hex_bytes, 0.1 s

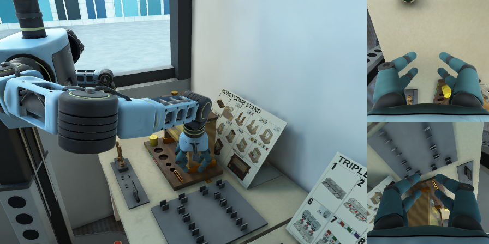R 28 496 636, -1 98 18, -100 0 -4, 27, tips 18 -22 131, 19 22 131, -19 22 131, -19 -22 132. L -344 611 1177, 12 99 3, 85 -12 51, 42, tips 18 29 131, 19 -29 131, -19 -29 131, -19 29 131. Base. Camera 717, 0 48 88, 100 0 0

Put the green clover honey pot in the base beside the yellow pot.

8068027FF800800800C0F8008008008008008008008008008008008009497E97EB7DA81869A9DE800800800800800800800800800800800800800800800
